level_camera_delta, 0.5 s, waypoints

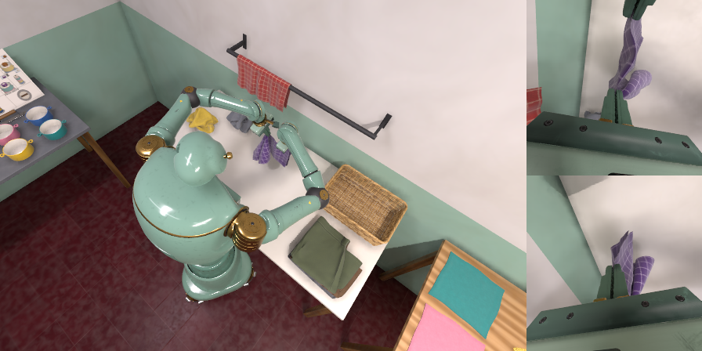R 175 996 765, 13 92 36, -61 36 -71, 2. L 80 1000 844, 34 92 19, -61 37 -70, 2. Base. Camera 1288, 5 86 51, 100 -6 0

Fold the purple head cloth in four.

R428503538492498508498 L426502537490498508498 B500500500
